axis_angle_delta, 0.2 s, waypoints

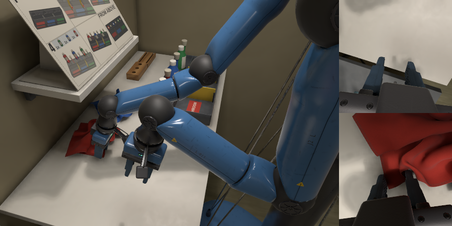R 599 15 17, 28 0 -96, 0 -100 -1, 36. L 384 190 168, 24 0 -97, -97 0 -24, 40. Base. Camera 215 583 704, 17 -77 -62, -97 -24 3

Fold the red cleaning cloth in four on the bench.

right position: -0.2 0.0 0.0; rotation: -0.22 0.02 0.98 0.8; gripper: 3.3
left position: 0.1 0.1 0.1; rotation: 0.25 0.21 0.95 0.2
base: 0.0 0.1 0.0
